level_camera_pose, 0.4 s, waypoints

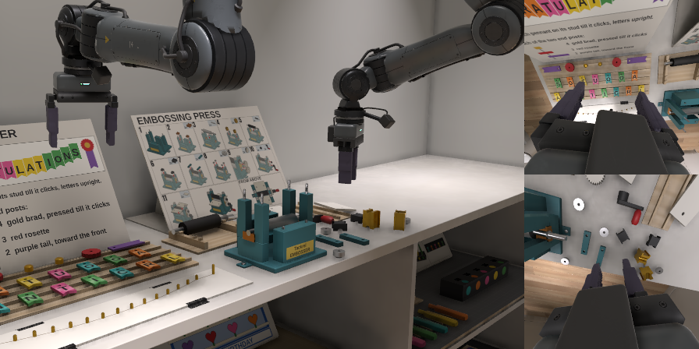R 196 274 1339, -1 100 -1, 35 1 94, 39. L -337 160 1120, -7 99 7, 88 3 46, 94. Base. Camera 413, 0 20 98, 100 -1 0
R549568585499600499535501594039 L416540530493599507588503546094 B500500500

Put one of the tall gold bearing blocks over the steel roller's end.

R565577600500600500572500569039
